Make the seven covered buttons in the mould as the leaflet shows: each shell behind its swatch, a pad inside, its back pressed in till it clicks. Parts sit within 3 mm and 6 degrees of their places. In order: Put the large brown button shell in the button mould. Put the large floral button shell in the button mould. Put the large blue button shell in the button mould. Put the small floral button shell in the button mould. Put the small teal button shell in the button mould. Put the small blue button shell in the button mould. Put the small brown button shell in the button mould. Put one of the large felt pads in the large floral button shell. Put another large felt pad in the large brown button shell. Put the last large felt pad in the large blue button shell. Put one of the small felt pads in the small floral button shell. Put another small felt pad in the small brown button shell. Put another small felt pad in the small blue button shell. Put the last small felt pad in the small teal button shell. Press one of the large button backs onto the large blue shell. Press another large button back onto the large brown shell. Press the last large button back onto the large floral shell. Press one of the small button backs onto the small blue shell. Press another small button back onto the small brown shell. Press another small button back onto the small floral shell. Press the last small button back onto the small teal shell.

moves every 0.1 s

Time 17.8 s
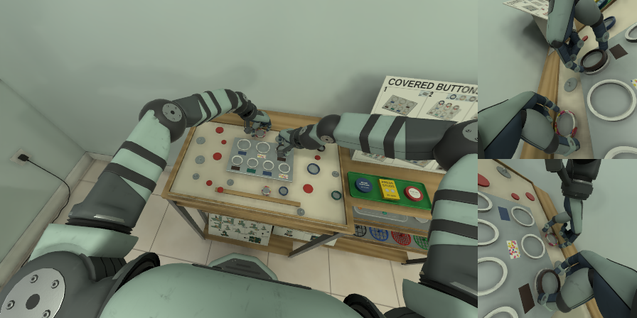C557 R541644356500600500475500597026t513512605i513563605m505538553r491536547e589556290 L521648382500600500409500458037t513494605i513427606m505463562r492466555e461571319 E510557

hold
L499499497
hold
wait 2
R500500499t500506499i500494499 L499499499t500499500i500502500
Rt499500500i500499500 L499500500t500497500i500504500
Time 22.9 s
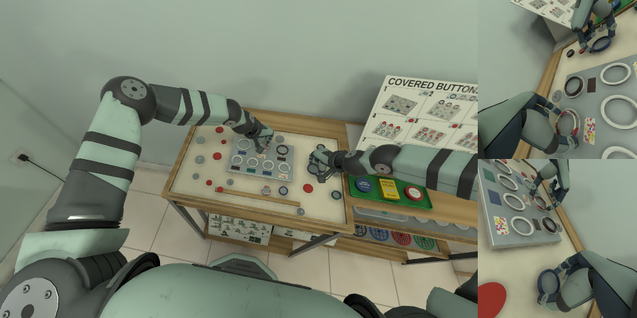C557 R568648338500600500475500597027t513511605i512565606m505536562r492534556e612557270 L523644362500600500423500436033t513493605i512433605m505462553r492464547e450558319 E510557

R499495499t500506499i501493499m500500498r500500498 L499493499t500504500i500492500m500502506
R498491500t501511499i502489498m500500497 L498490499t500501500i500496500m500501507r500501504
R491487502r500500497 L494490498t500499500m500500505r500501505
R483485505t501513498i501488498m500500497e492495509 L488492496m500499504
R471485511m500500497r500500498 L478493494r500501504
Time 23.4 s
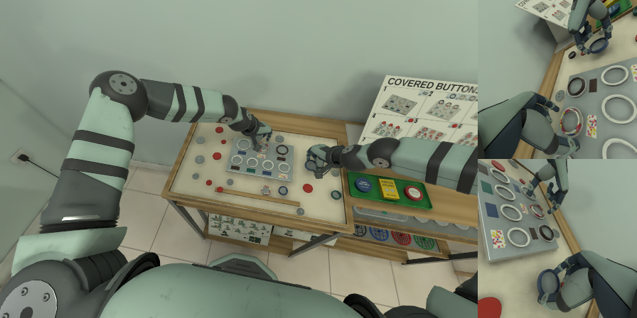C557 R564643339500600500475500597025t513512605i513563605m505536559r492534552e610555271 L519640361500600500423500436037t513495605i513427605m505463561r492466554e447555319 E510557

R460486515r500500498 L471492493
R454488517m500500497r500500498 L467493492
R453490517 L466493491e468496494
R454493517m500500498r500500498 L467494490
R455495517m500500498r500501498 L468494491
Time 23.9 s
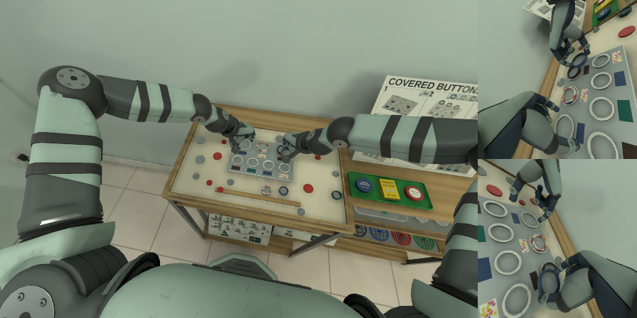C557 R541638349500600500475501597025t513513604i513564605m505537555r492534550e595551286 L503637357500600500423500436037t513495605i513427605m505463562r492467556e432551316 E510557

R455496517501500500500 L468495491
R455498517e461507522 L468496491500500500500
R454500517m500501499r500501498e460510520 L468497491
R455501517 L468497492
R455503516 L469498492
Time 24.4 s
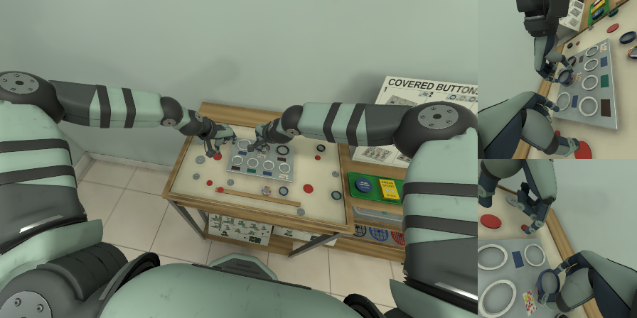C557 R517639358500600500475500597025t513513604i513564605m505537553r491536547e574554297 L486636353500600500423500436037t513495605i513427605m505463562r492467556e416550309 E510557

R458504515 L471498492
R467505512 L477500493
R479506508 L485501495
R491504503 L494501496
hold
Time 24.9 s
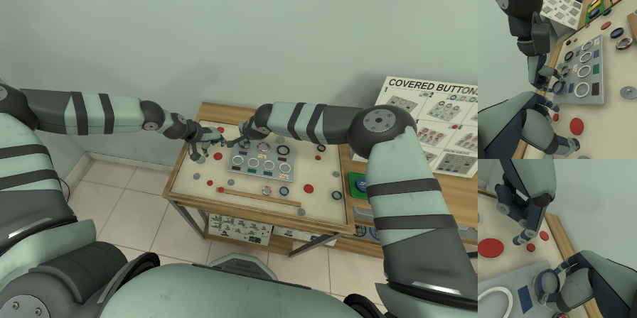C557 R505641363500600500475500597025t513513604i513564605m505538553r491536547e559558300 L478637351500600500423500436037t513495605i513427605m505463562r492467556e408550304 E510557

L501499499
hold
hold
hold
L501499499
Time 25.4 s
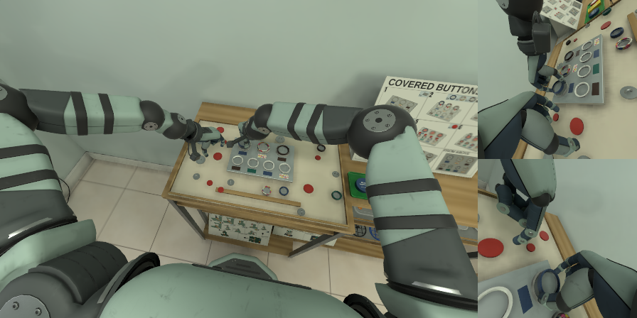C557 R505641363500600500475500597025t513513604i513564605m505538553r491536547e558558300 L477637351500600500423500436037t513495605i513427605m505463562r492467556e408550304 E510557

hold
hold
hold
hold
R502503500
R504506501 L501499499
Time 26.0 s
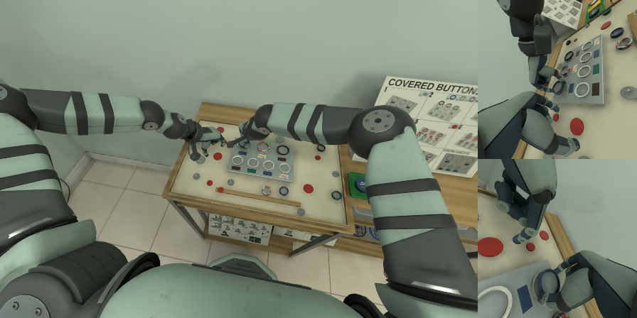C557 R505642363500600500475500597025t513513604i513564605m505538553r491536547e558559300 L478636351500600500423500436037t513495605i513427605m505463562r492467556e408550304 E510557

R503507500
R502505499
hold
hold
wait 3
R502499499
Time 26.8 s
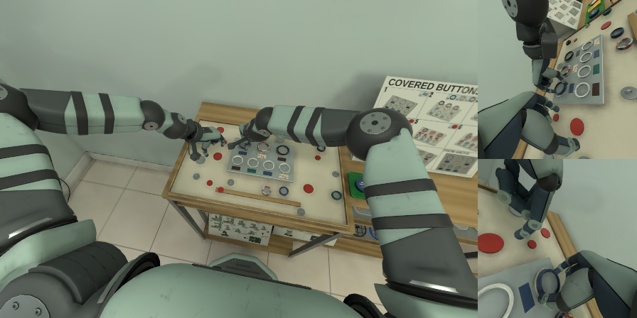C557 R505644363500600500475500597025t513513604i513564605m505538553r491536547e558560301 L478636351500600500423500436037t513495605i513427605m505463562r492467556e408550304 E510557

hold
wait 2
R500500498t500506499i501494499 Lt500498500i500503500
Rt499500500i500499500 Lt500496500i500504500
R500500498t500499500i500501500 Li500504500
Lt500496500i500504500
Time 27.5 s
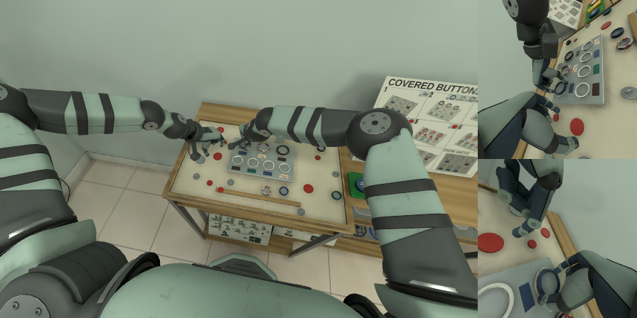C557 R505644363500600500475500597028t512511604i513565605m505538553r491536547e558560301 L478636351500600500423500436033t513492605i513430605m505463562r492467556e408550304 E510557

Rt501500500i500501500 Lt500497500
Rt500499500i500501500 Li500503500
Rt500495500i500505500 Lt500493499i501507499m500500498r500499498
R501497499t500493500i500509500m500499504r500499504 L501499498t500499500i500501500m500501500r500499500
R501493499t500495500i500507500m500500505r500498505 L505500496500502500500
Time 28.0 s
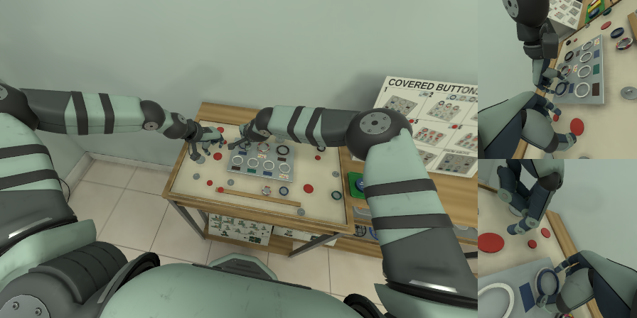C557 R505644363500600500475500597034t513507604i512570605m505537554r492535547e558560301 L478636351500600500423500436024t513486604i513437605m505463561r492466555e408550304 E510557

R502489498t500498500i500503500m500500506r500498506 L510500492500504500500m500500501r500500501
R508488494m500500505r500499505 L517501487500506500500i500498500e507504506
R516488489m500499504 L522502483501508500500
R528490481500501500500e531491494 L525504480500510500500
R537492475500502501500m500500502r500500501 L526503480500511500500
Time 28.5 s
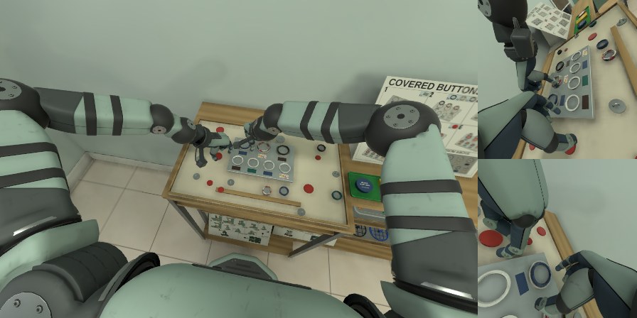C557 R512639359500600500475500597037t513505604i512573605m505536561r492533555e566555299 L487638345500600500416500446027t513488605i513433605m505463562r492466555e412551307 E510557

R542495471500502501500 L526503480500510500500
R543497471500502500500 L526502480500510500500
R543498470499502500500 L525502480500510500500
R543500471499503500500 L524502481500510500500
R542501471e540499477 L525503481500510500500
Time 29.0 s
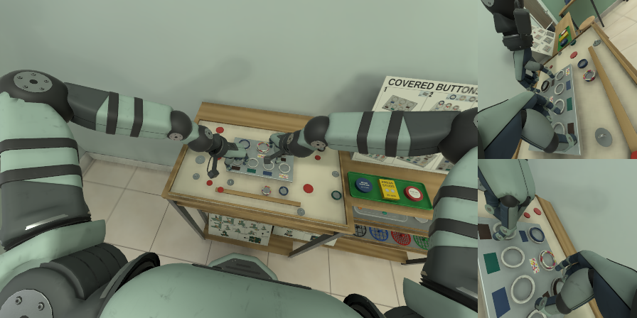C557 R533638345500600500480500598037t513505604i512573605m505537563r492533555e588550290 L499639335500600500407500463027t513488605i513433605m505463562r492466555e421550312 E510557

R542502471500502499500e540502474 L525504480500511500500
R543503471500502499500 L525504480500511500500
R543504471500502500500 L524504481500510500500
R542505470499502500500 L524504481500510500500
R542505470499502500500 L525504481500510499500
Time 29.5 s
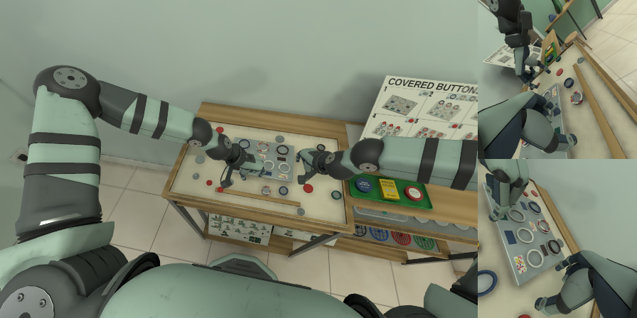C557 R555639330500600500483500599037t513505604i512573605m505537563r492533555e608551273 L512641326499600500402499481027t513488605i513433605m505463562r492466555e432551316 E510557

R542505471500502500500 L524505481500510499500
R542506471500502500500 L522506482500509500500
R541506471500502500500e528520448 L517505486500508500500
R539506473500502500500e523522447 L512504490500505500500
R530506478e515518457 L505503494
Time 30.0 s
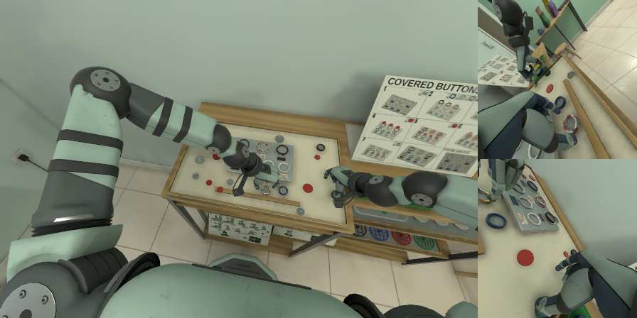C557 R577642316500600501487499599037t513505604i512573605m505537563r492533555e624560246 L523644318500600500400500496027t513488605i513433605m505463562r492466555e442553318 E510557

R519505485e508513472
R508503492499501499500e503507488 L498500500500501499500
Re501503498
R499499500 L499499500500500500500e498504501
R500499500500500500500e500498501 L499499500e500502500
